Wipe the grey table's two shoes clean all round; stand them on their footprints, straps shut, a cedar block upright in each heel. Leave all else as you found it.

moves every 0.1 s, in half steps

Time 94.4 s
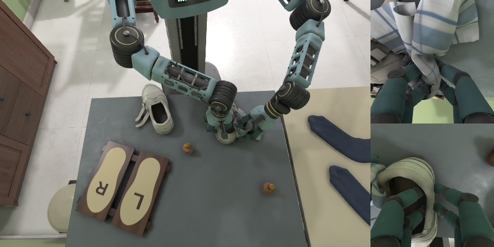C567 R522686321500600500401500487002t518490630i519508630m481508630r481494631e455616357 L545686315447582480555516418000t520503632i519489633m481500628r481512634e599632398

hold
hold
Rr500536472
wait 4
L498498504
L499500523
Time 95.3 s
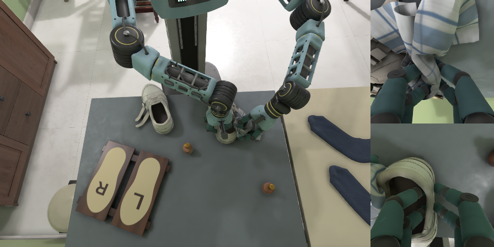C567 R522686321500600500401500487002t518490630i519508630m481508630r481494631e455616357 L545686315447582480555516418000t520503632i519489633m481500628r481512634e599632398

L500500547
L496500570
L491500576
L488500538t499483491i500529484m500517490r500469483
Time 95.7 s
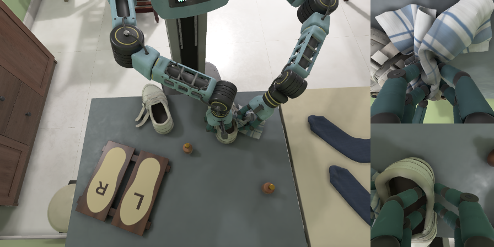C567 R522686321500600500401500487002t518490630i519508630m481508630r481494631e455616357 L545686324447582479556515419000t520503632i519489633m481500628r481512634e606632404

L492500489t499480488i500533480m500521487r500465479
L492500444t499478486i500537476m500524484r500462475
Rt501523487r500536471 L490500428t499476484i500539472m500527480r500459471
L496500464t499474482i500542469m500530477r500456468
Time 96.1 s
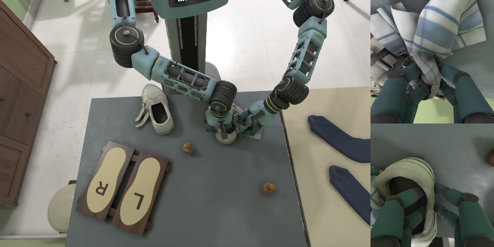C567 R522686321500600500401500487002t519490630i519508630m481508630r481494631e455616357 L545686317446582480555516418000t520502632i519489633m481500628r481512634e602632401

L501500514t499473481i500543467m500531476r500455466
L499500557
L493500572t499474482i500542469m500529477r500456467
L490500537t499478486i500536476m500523484r500462475
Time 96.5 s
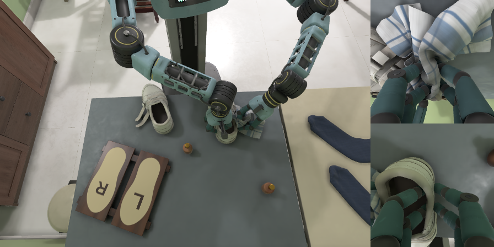C567 R522686321500600500401500487002t519490630i519508630m481508630r481494631e455616357 L545686325447582479556515419000t520502632i519489633m481501628r481512634e606632405

L491500487t499476484i500539473m500526481r500459471
L492500444t499474482i500542469m500529478r500456468
L492500427t499473481i500543467m500530476r500454465
L497500462
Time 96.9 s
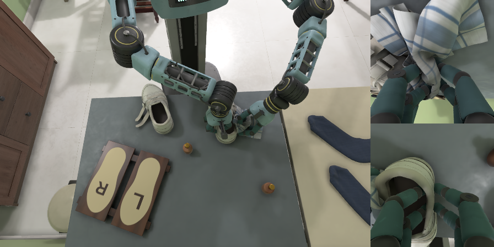C567 R522686321500600500401500487002t519490630i519508630m481508630r481494631e455616357 L545686317446582480555516418000t520502632i519489633m481501628r481512634e602632401

L502500513
L501500556
L493500572t499474482i500542469m500529478r500456467
L490500537t499478486i500536476m500523484r500461475
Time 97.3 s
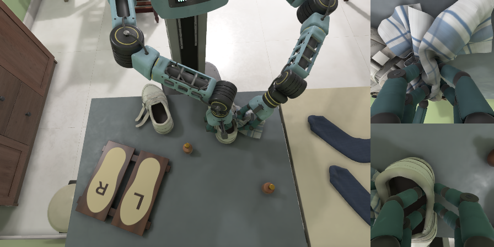C567 R522686321500600500401500487002t519490630i519508630m481508630r481494631e455616357 L545686325447582479556515419000t520502632i519489633m481501628r481513634e606633405

L491500487t499476484i500539473m500526481r500458471
L492500441t499474482i500542469m500529478r500455467
L492498427t499473481i500543467m500530476r500454465
L496498461
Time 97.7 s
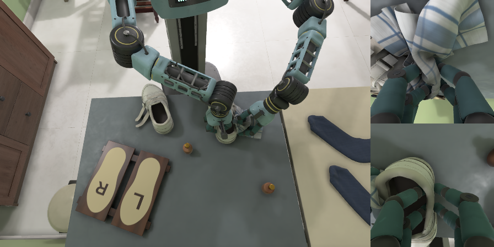C567 R522686321500600500401500487002t519490630i519508630m481508630r481494631e455616357 L545686317446582480555516418000t520502632i519489633m481501628r481513634e602633401

L502500513
L501500556
L493500572t499474482i500542469m500529478r500455467
L488500538t499478486i500536476m500523484r500461475
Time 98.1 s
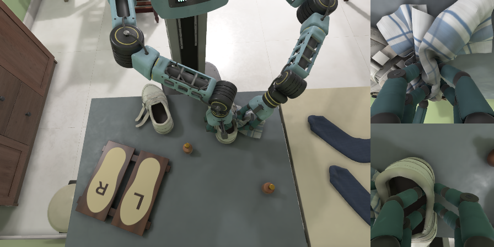C567 R522686321500600500401500487002t519490630i519508630m481508630r481494631e455616357 L545686325447582479556515419000t520502632i519489633m481501628r481513634e606633405

L491498487t499476484i500539473m500526481r500458471
L493500443t499474482i500542469m500529478r500455467
L493498426t499473481i500543467m500530476r500454465
L496500461
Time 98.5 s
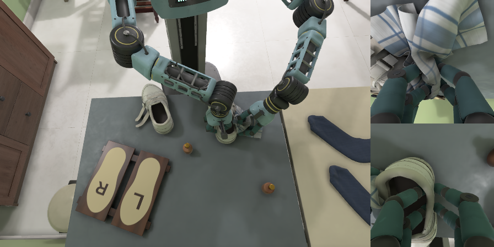C567 R522686321500600500401500487002t519490630i519508630m481508630r481494631e455616357 L545686317446582480555516418000t520502632i519489633m481501628r481513634e602633401

L499500513
L499498557
L493498572t499474482i500542469m500529478r500455467
Ri500464473r500536470 L490500537
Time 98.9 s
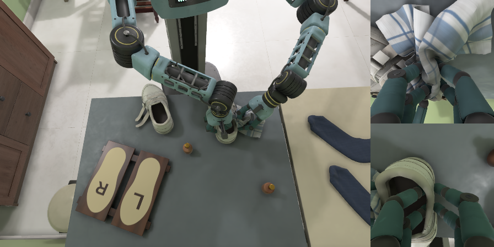C567 R522686321500600500401500487002t519490630i519508630m481508630r481494631e455616357 L545686324447582479556516419000t520502632i519489633m481501628r481513634e606633405

Rt499522488 L492500489t499473481i500543467m500530476r500454465
L494500465
hold
hold
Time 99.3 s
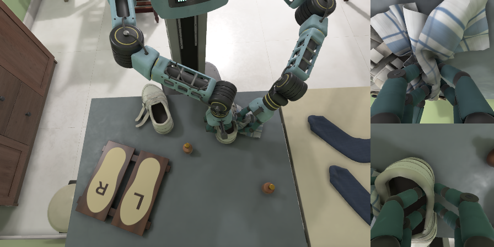C567 R522686321500600500401500487002t518490630i519508630m481508630r481494630e455616357 L545686322447582480556516418000t520502632i519489633m481501628r481513634e605633403

hold
hold
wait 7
R500484503 L509476499
R500458503e498474497 L527450503499502498500
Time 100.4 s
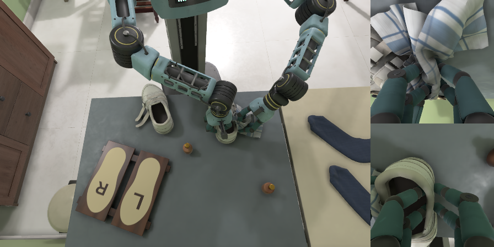C567 R522685321500600500401500487002t518490630i519508630m481508630r481494630e455615357 L546685321447582480556516418000t520502632i519489633m481501628r481513634e605633403

R498420501 L558418515490514497500
R498388504 L581400533480530492500t499477485i500538475m500524483r500460473
R498370504 L598394550466554487500
R498370504 L606400561455570483500t499475483i500541471m500527480r500457469
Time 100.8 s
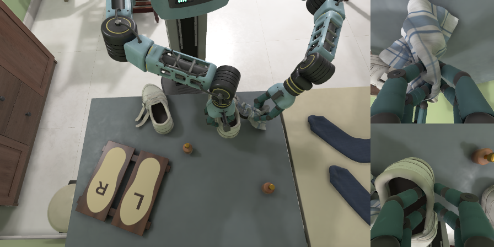C567 R522667321500600499401500486002t518490630i519508630m481508630r481494630e453607357 L559669327447582479539502408000t519503632i519489633m481501628r481513634e613627409

R497388502 L611406568449580480500t499472481i500543467m500530476r500454465
R497412502e511458505 L610406571447584481500
R497446502 L604400568450580482500
L593394561455572483500
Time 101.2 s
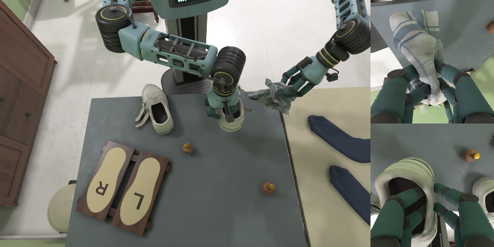C567 R522653321500600500401500486002t518490630i519508630m481508630r481494630e453600358 L578653339447582479493471405000t519502631i519489633m481501628r481513634e622621423

L564398540469550488500
L534410523483530493500
L510440507t500473481
L501468504
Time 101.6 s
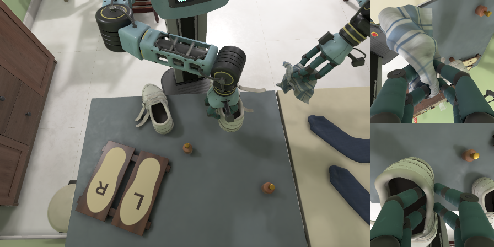C567 R521653321500600500401500486002t518490630i519508630m481508630r481494630e453599358 L584639343447582479475462411000t519502631i519489633m481501628r481513634e624617427

hold
Lt500477486i500538475m500524484r500460474
R498498504502500499500 L498498501t500483490i500530483m500517490r500468482
Lt500486492i500526486m500513493r500472485
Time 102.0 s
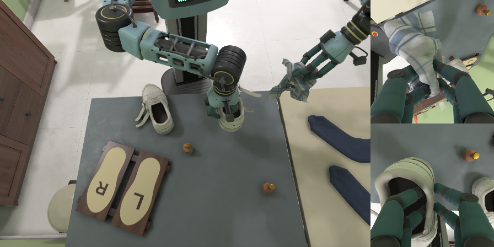C567 R522653321500600500401500486002t518490630i519508630m481508630r481494630e453599358 L585638343447582480475462411000t519502631i519489633m481501628r481513634e624616427

hold
B501500499
B506500493
B516499482
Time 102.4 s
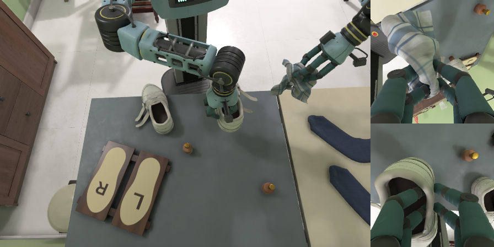C567 R520653320500600500401500488002t518490630i519508630m481508630r481494630e453599357 L584638341446582480474461411000t519503631i519489633m481500628r481513634e624616425

B527499469
R497502492 B536498458
B544498449
B549497443
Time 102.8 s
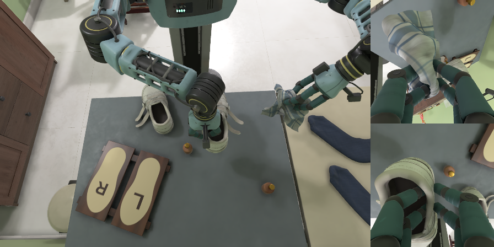C567 R508653305500600500400500498002t518490630i519508630m481508630r481494630e445600349 L573639319445582486465462415000t518503631i519489633m481500628r481512634e622616397

B553497439
B553496438
B552496440
B548496444
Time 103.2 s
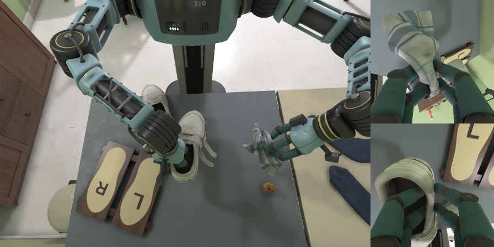C567 R481653281500600500402500518002t518490630i519508630m481508630r481494630e429599339 L547639282443582497449462423000t519503631i519489633m481500628r481512634e612616355

B543497451
B534498460
B525499471
B514500484
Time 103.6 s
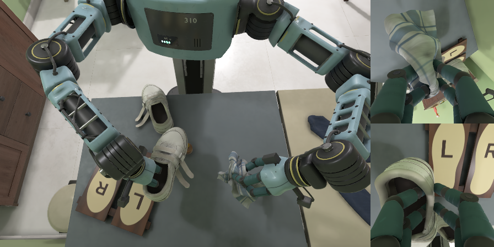C567 R465653271500600500404500528002t518490630i519508630m481508630r481494630e418599333 L531638265443582504441462429000t519503631i519489633m481500628r481512634e602616327

Rt501522488r500537469
hold
hold
hold
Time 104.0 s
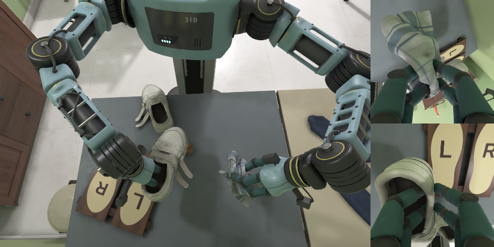C567 R465653272500600500404500528002t519490630i519508630m481508630r481494630e417599333 L531638266443582503441462429000t519503631i519489633m481500628r481512634e601616325

hold
hold
hold
R499496506
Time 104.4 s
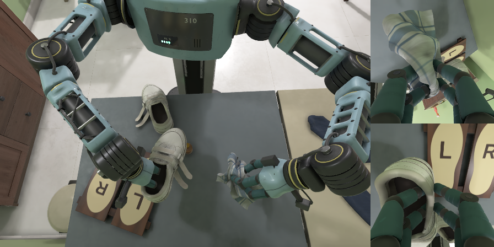C567 R464653271500600500404500528002t519490630i519508630m481508630r481494630e417599333 L531638265443582503441462429000t519503631i519489633m481500628r481512634e601616325

hold
hold
hold
hold
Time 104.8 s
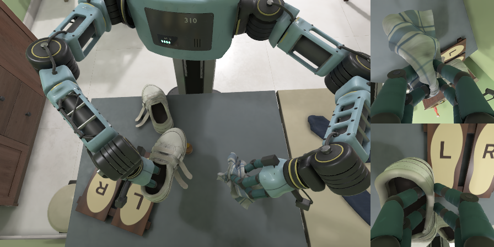C567 R464653271500600500404500528002t519490630i519508630m481508630r481494630e417599333 L531638265443582503441462429000t519503631i519489633m481500628r481512634e601616325

L485498493493508487500
L470496479487518472500
L449496460480532452500
L433498448477542438500t500484492i500528485m500515492r500470484
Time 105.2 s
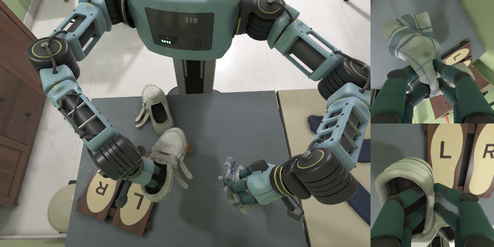C567 R465653271500600500404500528002t519490630i519508630m481508630r481494630e417599333 L526638260458591504427469440000t519503631i519489633m481500628r481512634e594614319

L422508440477550428500t500481490i500531482m500519489r500466481
L423526442481552425500t500479487i500535478m500522485r500463477
L442568458485540442500t500477485i500538474m500525482r500460473
L466612477491524464500t500475483i500541471m500528479r500457469
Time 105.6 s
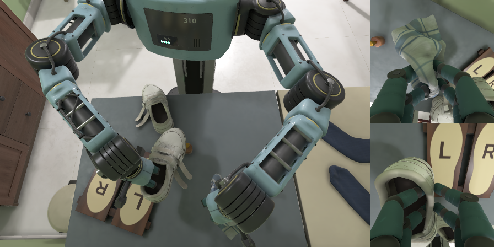C567 R464653271500600500404500528002t519490630i519508630m481508630r481494630e417599333 L515645251496600501407497464000t518503631i519489633m481500628r481512634e568608307

L487638492t500472481i500543467m500531475r500455465
L499640498
L501620502
L500598503497500500500
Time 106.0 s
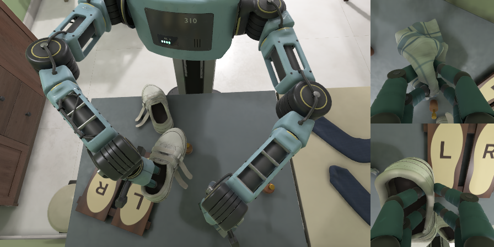C567 R465653271500600500404500528002t519490630i519508630m481508630r481494630e417599333 L515668250500600501406500467000t518502631i519489633m481500628r481512634e566616306

L500582503
L500576503
L500572503t500475483i500541470m500528478r500457469
L501566504t500477485i500538474m500525482r500460473
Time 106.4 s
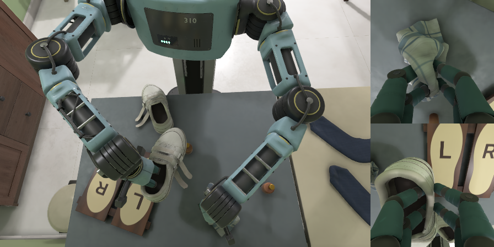C567 R464653271500600500404500528002t519490630i519508630m481508630r481494630e417599333 L514681250500600500406500467000t518502631i519489633m481500628r481512634e566622307

L501544504t500482490i500530482m500518489r500468481
Lt500486493i500526487m500514493r500472486
L500504503
hold
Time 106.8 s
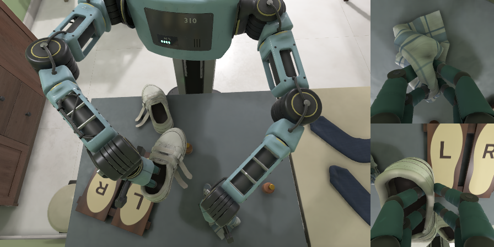C567 R464653271500600500404500528002t519490630i519508630m481508630r481494630e417599333 L514686250500600500406500467000t518503631i519489633m481500628r481512634e565625307

Rt500521489r500537468 Lr500472485
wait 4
L502498503
hold
hold
L500498503
hold
hold
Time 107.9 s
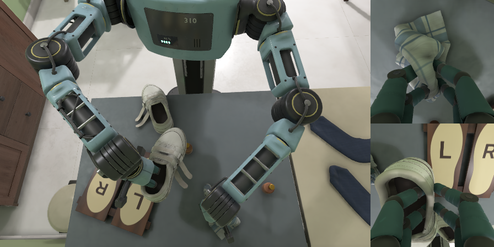C567 R464653271500600500404500528002t518490630i519508630m481508630r481494630e417599333 L515686250500600500406500467000t518503631i519489633m481500629r481512634e566625307

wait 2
R497492502
R486470501502498499500 Lt500490495i500521489m500509495r500477488
R470442497502494499500 Lt500506499i500505495m500493500r500494494
R454406494502490499500 Lt500519500i500487498m500476503r500512497
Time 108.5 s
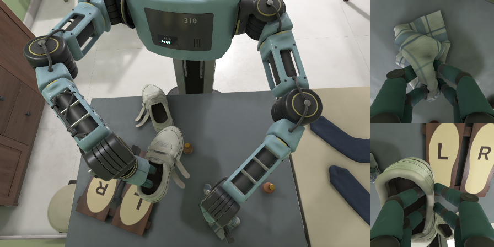C567 R462648271500600500404500527002t518490630i519508630m481508630r481494630e417598333 L515686250500600500406500467000t518506631i519490632m481496628r481512633e566625307

R440382492500486500500 Lt500523500i500482498m500472503r500517497
R441384493500486500500 Lt500521500i500481500m500477502r500518499
R450402496500488500500 Lt500511500i500490500m500488500r500510500
R470438499 Lt500504500m500496500r500504500
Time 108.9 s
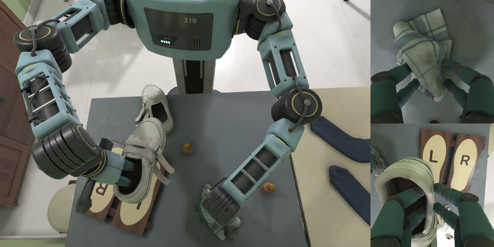C567 R452629269500600500402500519002t518490630i519508630m481508630r481494630e416591335 L515686250500600500406500467041t518529631i519472631m481471631r481528631e566625307

L500494503
L500478503
R500498503 L500456503
L500440503
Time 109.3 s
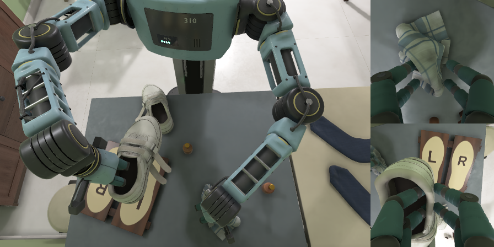C567 R451627269500600500402500518002t518490630i519508630m481508630r481494630e417590335 L515682250500600500406500467042t518529631i519471631m481471631r481529631e566623307

L500428503
L498414504
R500498503 L497396507
L491374514502498503500
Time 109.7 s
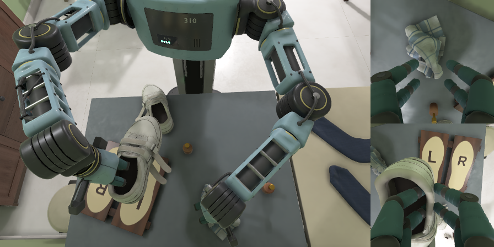C567 R451627269500600500402500519002t518490630i519508630m481508630r481494630e417590335 L514667250500600500406500467042t518529631i519471631m481471631r481529631e567618307

L486362522507492510500
L484390526518478532500
L486430528530464552500
L489472525541454567500
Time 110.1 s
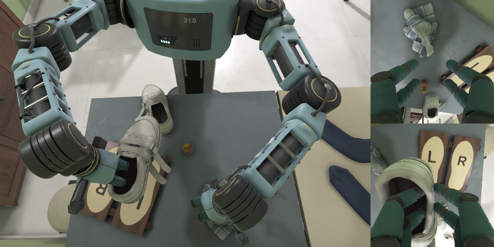C567 R451627269500600500402500519002t518490630i519508630m481508630r481494630e417590335 L511649254480598508413486454042t518529631i519471631m481471631r481529631e569612307

L489494523549452571500
L489506523555454569500
L488510524559456568500
L488512524565460566500
